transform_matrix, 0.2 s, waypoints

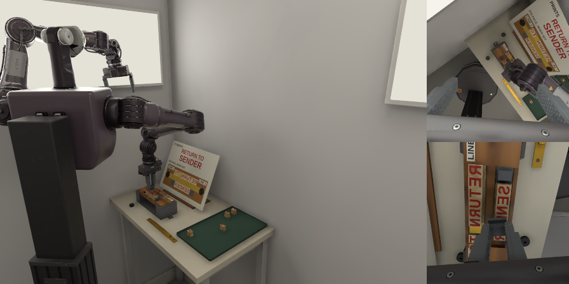R 407 -170 131, -1 0 -100, -81 59 1, 19. L 452 -43 612, 13 -9 -99, 9 -99 10, 110. Base. Camera -885 -577 738, 96 6 -28, 6 -100 -1
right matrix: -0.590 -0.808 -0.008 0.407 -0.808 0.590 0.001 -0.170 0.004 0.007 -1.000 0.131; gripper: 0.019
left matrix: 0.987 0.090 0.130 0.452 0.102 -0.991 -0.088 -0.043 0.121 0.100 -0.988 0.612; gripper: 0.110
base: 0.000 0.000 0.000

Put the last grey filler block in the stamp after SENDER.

right matrix: -0.690 -0.724 0.000 0.436 -0.724 0.690 -0.001 -0.135 0.001 -0.001 -1.000 0.130; gripper: 0.011
left matrix: 0.987 0.090 0.130 0.452 0.102 -0.991 -0.088 -0.042 0.121 0.100 -0.988 0.612
